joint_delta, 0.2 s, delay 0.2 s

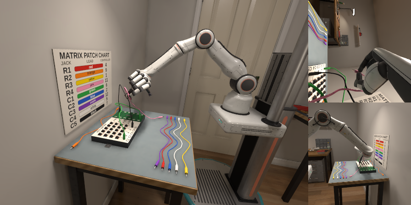R joints 6 45 87 -56 -109 31, 714 223 199, 54 75 -39, -57 66 49, 0, tips 25 53 154, 26 77 156, 9 64 89, -15 61 79, -31 60 72. Torso joints 516. Base. Camera 587 861 413, 0 -94 -34, -100 -3 9

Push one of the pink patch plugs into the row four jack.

R499573280360383536500t503524487i505477486m500500500r500500500l501500500 B500500500
